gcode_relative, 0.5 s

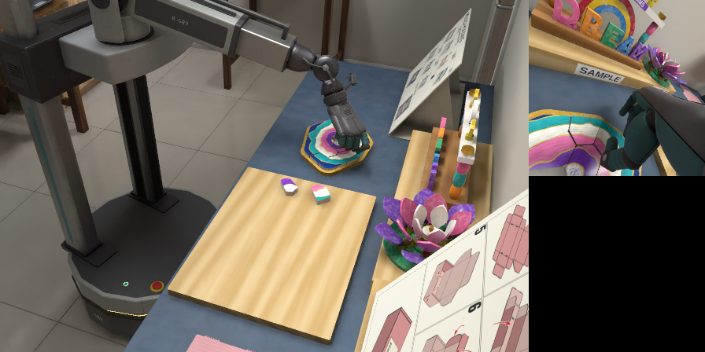R 704 151 849, 0 3 -100, 91 -41 -1, 22, tips 16 20 106, 17 76 105, 7 36 87, -8 31 78, -18 32 70. Base. Camera 1160 -957 1682, -44 65 -62, 83 56 0

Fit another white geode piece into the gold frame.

G91 G1 X5.8 Y-64.2 Z0.0 A-0.5 B0.2 C-37.0 S21.6
